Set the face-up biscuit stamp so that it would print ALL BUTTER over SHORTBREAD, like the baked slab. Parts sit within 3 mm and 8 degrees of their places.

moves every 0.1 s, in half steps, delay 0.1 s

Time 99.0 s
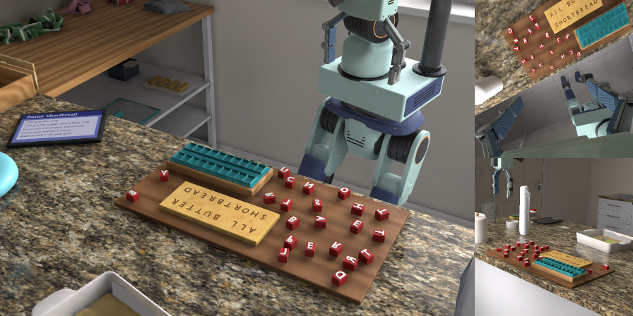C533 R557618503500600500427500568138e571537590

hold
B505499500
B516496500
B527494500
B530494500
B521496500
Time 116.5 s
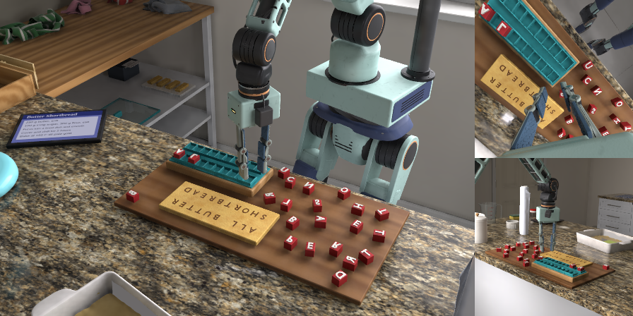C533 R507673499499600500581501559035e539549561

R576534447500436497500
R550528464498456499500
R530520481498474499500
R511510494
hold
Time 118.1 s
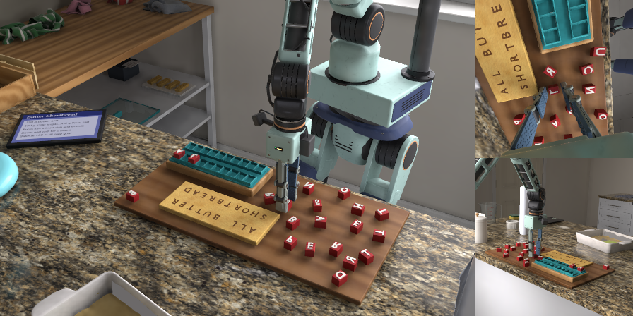C533 R522685489500600500546500589034e538555551

hold
hold
hold
hold
R495490503500494500500
R489474506500486500500
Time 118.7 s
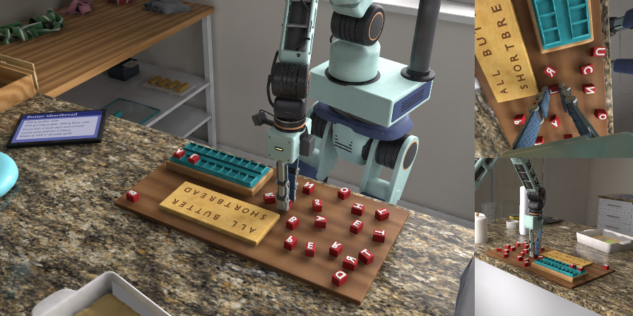C533 R522685489500600500546500589023e538555551

R478454516500468500500
R465436525500446500500
R451434531500428500500e480480559
R442446539501414498500
R437466541501406498500
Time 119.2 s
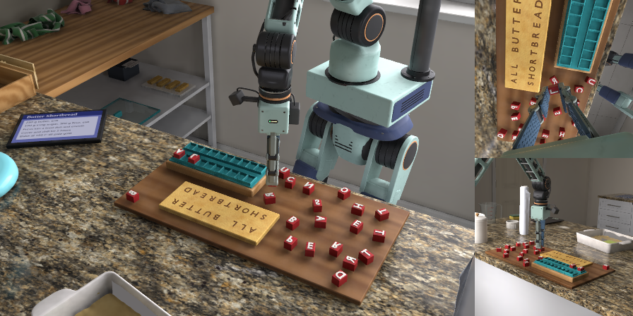C533 R513670495500600499500501600023e536550562

R436486542501404498500
R436498542502404501500
R437502541502404501500
R439500542500404500500e459512541
R438500544500402500500e455516545
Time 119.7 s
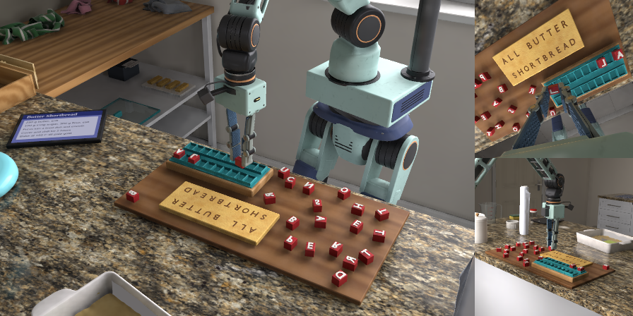C533 R495667507500600500421500562023e527550573

R439502542500404500500
R437502541502404501500
R437500541502404501500
R439500542500404500500
R439504542500406500500e456530550
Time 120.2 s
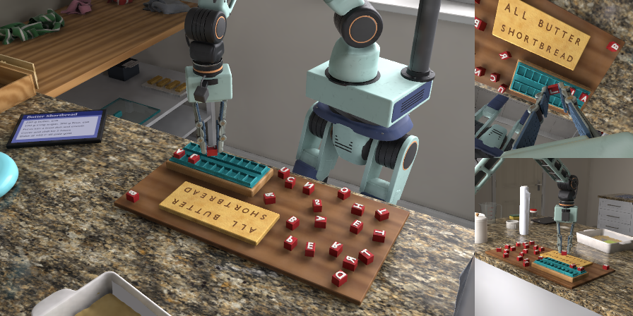C533 R478667518500600500403500475023e516555585

R440508541500408500500
R448514534500418500500
R461520527500436500500
R474522517502458501500
R486518509502478501500
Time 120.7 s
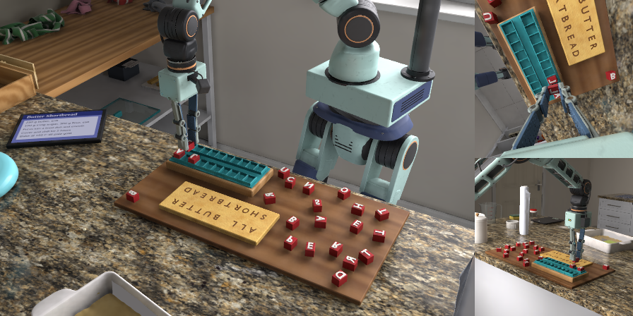C533 R465671528501600500444500417023e506564597

R495510503
R500504500499498502500
hold
R500500500
hold
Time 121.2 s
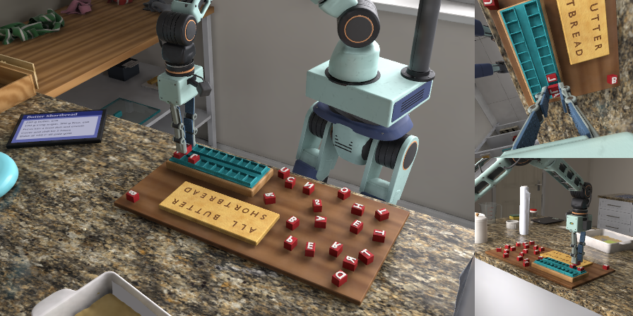C533 R464673529500600500450500414023e504566597

R500506500
R500516500
R501522498
R501522498
R500518500
R500514500
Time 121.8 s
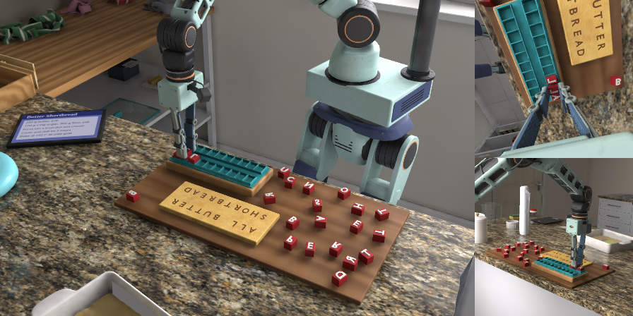C533 R464677528500600500450500414023e503567597

R500510500
hold
hold
R500502500500500500511
hold
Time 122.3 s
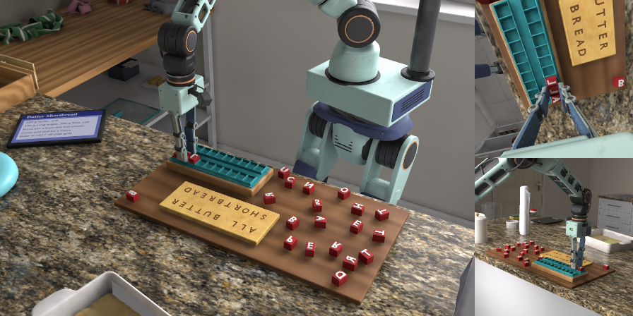C533 R464679528500600500450500414023e502568596

hold
hold
R500492500
R500478500
R497470500
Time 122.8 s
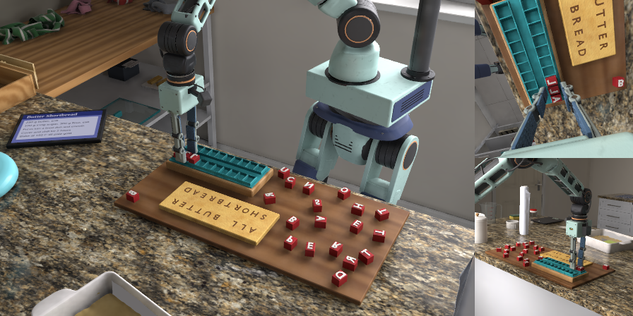C533 R464678528500600500450500414035e502568596

R497468497500504500500
R491476489501516498500
R482488478501532498500e492510479
R468498464500552500500e486520464
R456502450500574500500e485524444
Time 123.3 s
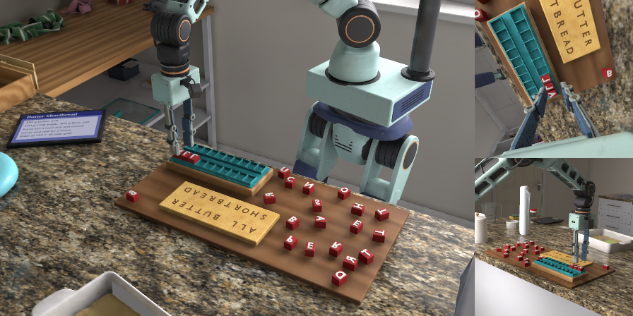C533 R461672525500600500435500424035e503567595

R448500441500588500500e486530431
R445500435499592502500e487536427
R444504437500596503500e487544424
R444512437500596503500
R447522440499590502500
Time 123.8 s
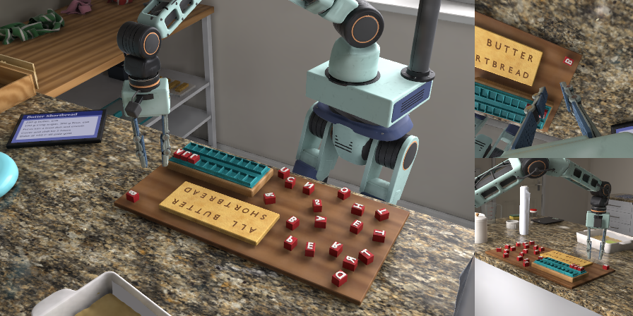C533 R446672509501600500400501499035e499576576

R453532448499580502500
R463532460500562503500
R476526473500540503500
R486514485499522502500
R494506495499508502500
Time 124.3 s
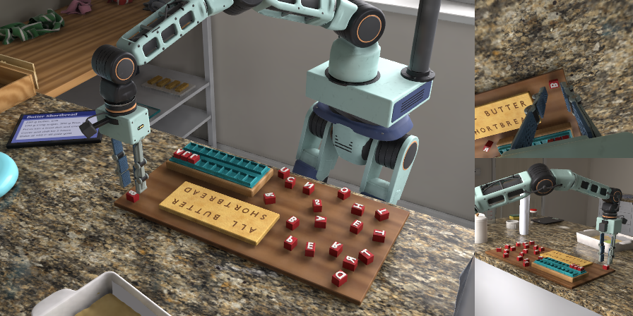C533 R436680498501600500416500554035e497593559

hold
hold
R497510500
R496522499
R497524497
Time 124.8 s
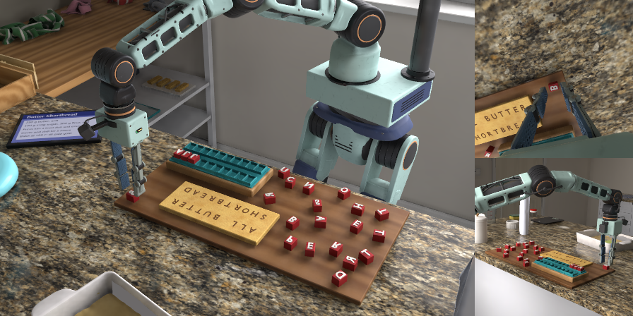C533 R435682497500600500417500556035e496594558

R498518499
hold
hold
hold
R500500500500500500483
hold
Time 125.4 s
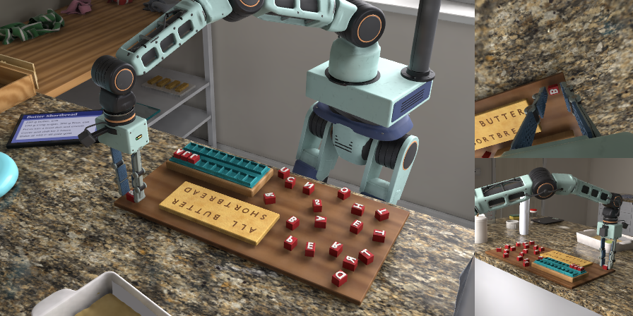C533 R435685497500600500417500555034e496596558

hold
hold
hold
hold
R506490502500494500500
R515474508500484500500
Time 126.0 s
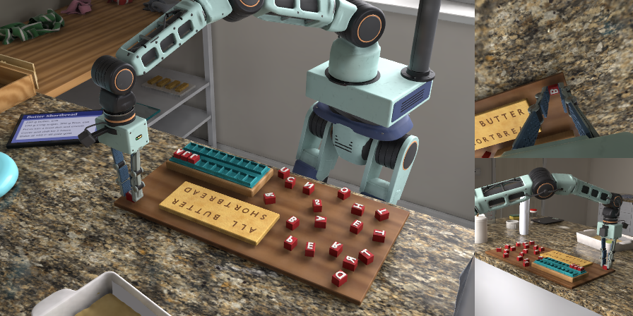C533 R435685497500600500417500555023e496596558

R529454518500468500500
R548438527500446500500
R566436537501428498500e518416567
R581448544501414498500
R585468548500406497500
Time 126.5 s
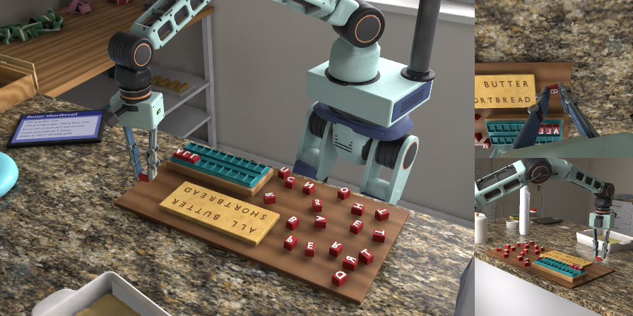C533 R445672503499600500402499519023e500579569

R587486547501404496500
R587500547503406497500
R584508544501408498500e518468558
R573514541501420498500e510480552
R557518532501436498500
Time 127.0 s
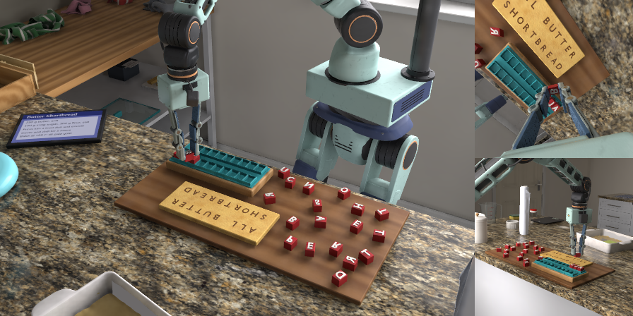C533 R469669515499600500423499436023e507564587

R537518519500458497500
R519516512500480497500
R507510504501492498500
hold
hold
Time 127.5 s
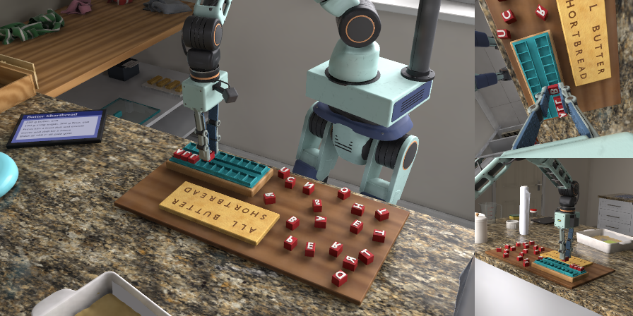C533 R478673520500600500450500413023e508562593

hold
R500512500500502500500
R500522500
R500524497
R501520498
